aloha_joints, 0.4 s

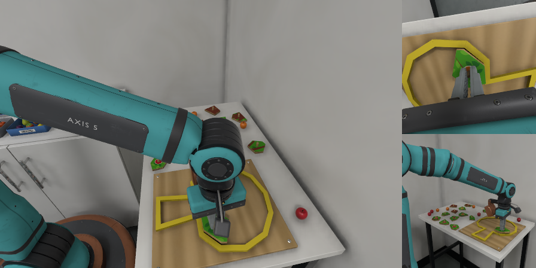R joints 41 -3 116 0 67 -108, 465 -356 41, 0 0 -100, -92 39 0, 7. Base. Camera 299 -536 483, 48 64 -60, 78 -62 -4
[0.721, -0.054, 2.020, -0.001, 1.176, -1.889, 0.06, 0.000, 0.000, 0.000]

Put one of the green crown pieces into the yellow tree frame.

[0.720, -0.049, 2.024, -0.001, 1.167, -1.887, 0.00, 0.000, 0.000, 0.000]
